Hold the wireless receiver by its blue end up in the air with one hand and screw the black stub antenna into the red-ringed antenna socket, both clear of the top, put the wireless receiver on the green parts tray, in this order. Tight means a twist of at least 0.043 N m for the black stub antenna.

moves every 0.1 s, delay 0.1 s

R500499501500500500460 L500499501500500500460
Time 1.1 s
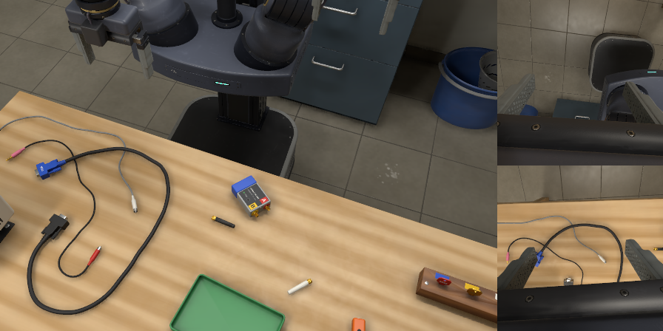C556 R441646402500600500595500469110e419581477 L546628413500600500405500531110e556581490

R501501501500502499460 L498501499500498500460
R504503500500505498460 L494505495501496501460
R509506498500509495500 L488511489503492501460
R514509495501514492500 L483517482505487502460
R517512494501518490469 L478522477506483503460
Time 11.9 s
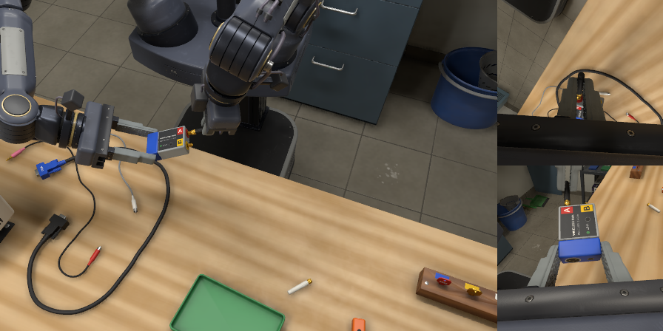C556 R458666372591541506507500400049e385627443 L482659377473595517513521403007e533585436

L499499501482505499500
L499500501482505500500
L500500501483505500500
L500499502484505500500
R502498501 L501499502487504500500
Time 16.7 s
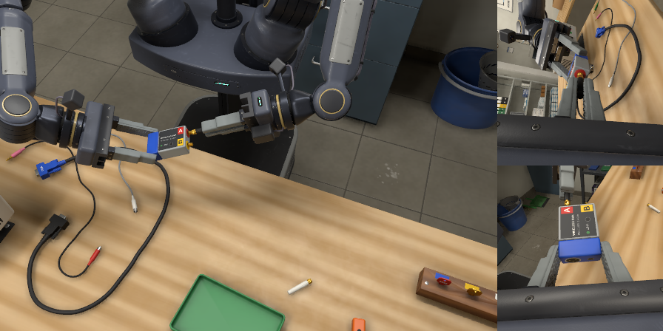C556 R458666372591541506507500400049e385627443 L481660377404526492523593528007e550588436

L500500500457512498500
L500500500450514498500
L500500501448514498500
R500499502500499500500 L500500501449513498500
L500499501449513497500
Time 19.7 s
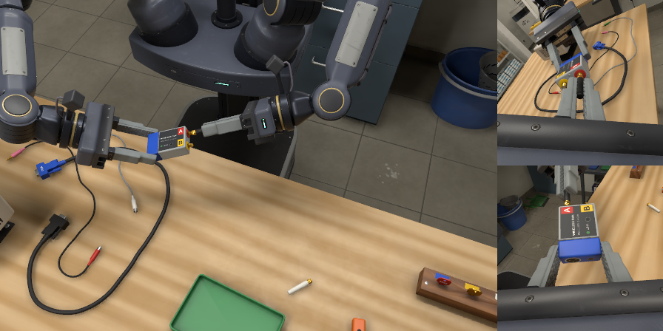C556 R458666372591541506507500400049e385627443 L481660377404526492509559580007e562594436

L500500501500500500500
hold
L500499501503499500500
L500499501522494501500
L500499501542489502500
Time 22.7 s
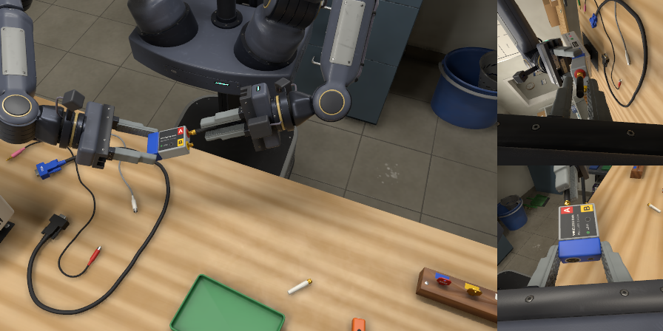C556 R458666372591541507507500400049e385627443 L481660377404526493527593477017e551589435

L500499501548487502500
L500499501529492502500
L500499501509497501500
hold
L499499501500500500483
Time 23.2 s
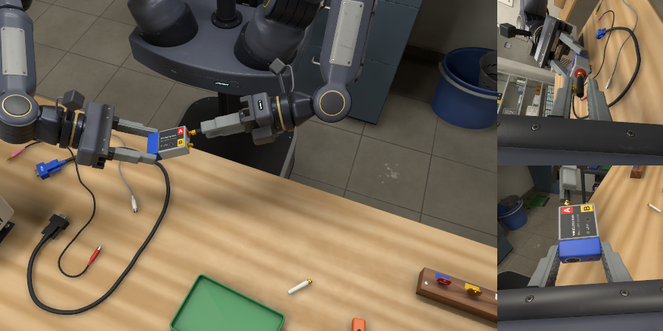C556 R458666372591541507507500400049e385627443 L481660377404526492522591534017e550589435

hold
hold
hold
hold
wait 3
L500499501478506499500
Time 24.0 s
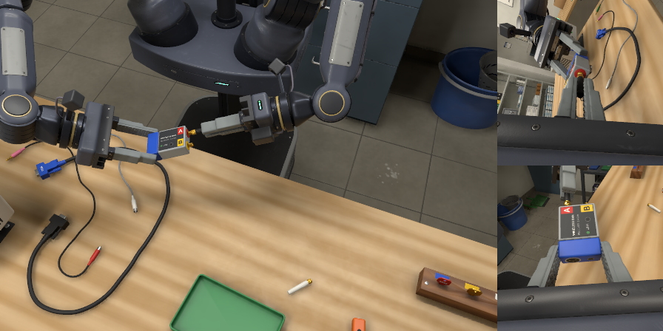C556 R458666372591541507507500400049e385627443 L481660377404526492522591534007e550589435

L500499501457512498500
L501499502450513497500
L501500502449513498500
L500500501449514498500
L500500501448514497500
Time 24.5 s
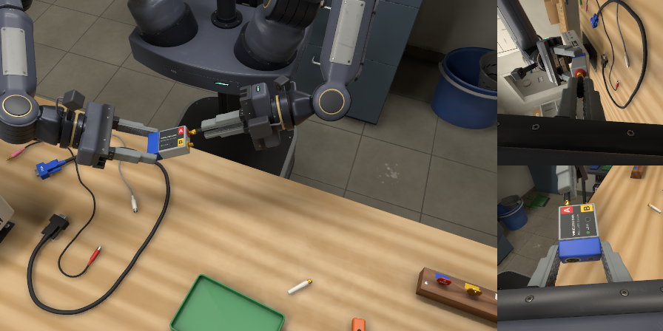C556 R458666372591541507507500400049e385627442 L481660377404526492527589463007e551589435

L500499501449514497500
L501499501449514497500
L501500501448514497500
L500500501448514498500
L500500501449514498500
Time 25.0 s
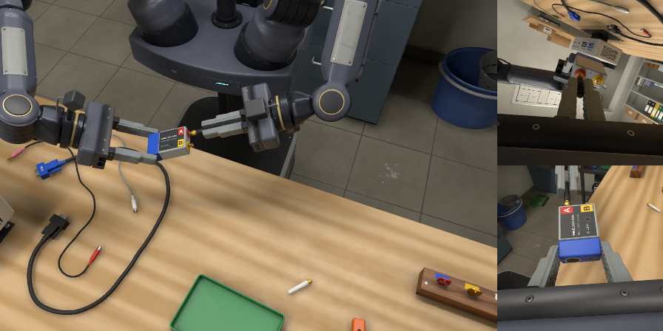C556 R458666372591541506507500400049e385627443 L481660377404526492512516402007e553590435

L500500501449513497500
L501499501448513497500
L501499501449514497500
L501500500449514497500
L500500500449513497500
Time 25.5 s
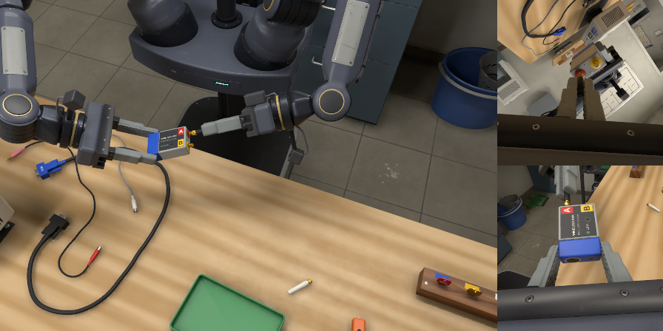C556 R458666372591541506507500400049e385627443 L481660377404526493486428433007e555591436

L500499501449513497500
L500499501448514497500
L500499500449514498500
L501500500450513498500
L500499501448513497500
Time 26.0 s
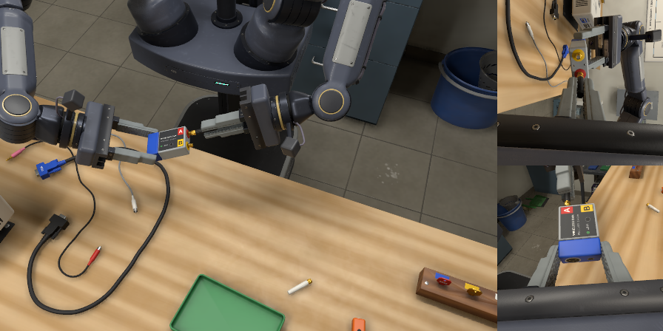C556 R458666372591541506506500400049e385627443 L481660377404526493473407525007e557592435

L500499501448513497500
L500499501448514498500
L501499500449514498500
L500499501449513497500
L500499501448513497500
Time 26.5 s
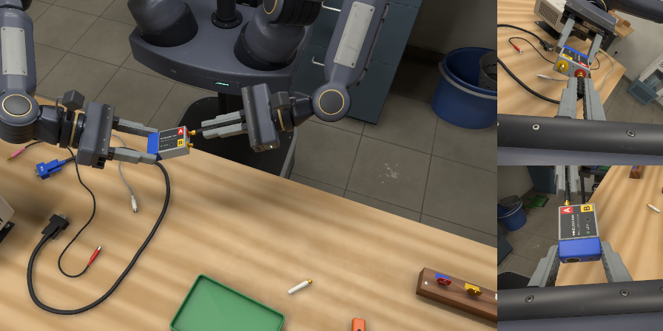C556 R458666372591541506507500400049e385627443 L481660377404526493485472595007e560593435

L500499501449514498500
L500499501452513498510
L500499501470508499500
hold
hold
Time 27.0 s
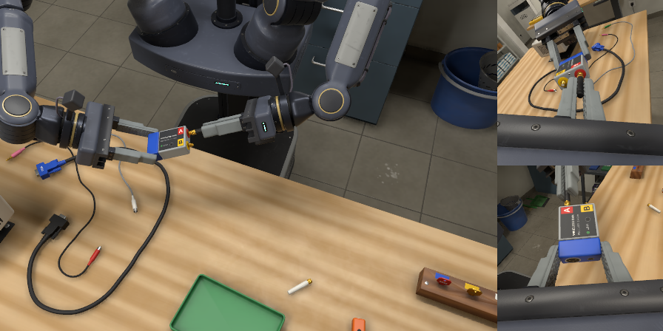C556 R458666372591541507507500400049e385627443 L481660377404526492508553584007e562594436

hold
hold
L500499501503499500500
L500499501522494501500
L500499502541489502500
